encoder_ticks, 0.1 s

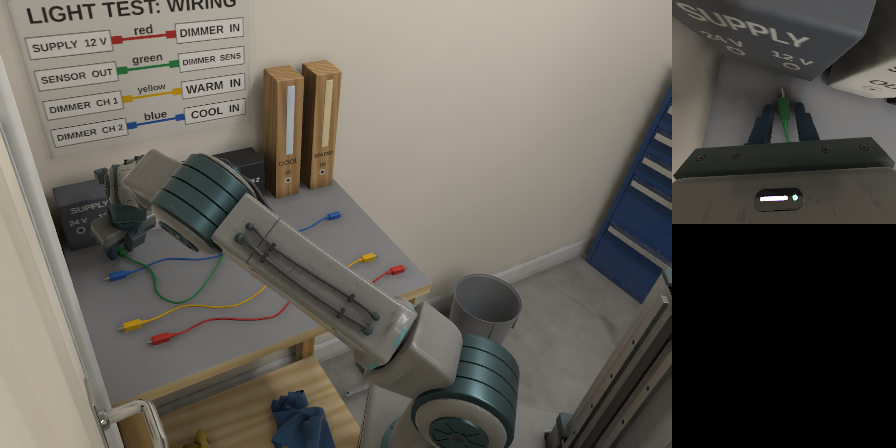R joints 8 61 -34 71 48 35 -26, 709 -329 865, 36 -20 -91, -49 -87 0, 28. Torso joints 522. Base. Camera 183 407 1616, 10 -78 -62, -98 -19 8
2144,2743,1663,2859,2589,2450,1747,28,522,0,0,2048

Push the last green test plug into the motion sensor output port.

2144,2743,1664,2861,2589,2449,1746,28,522,0,0,2048
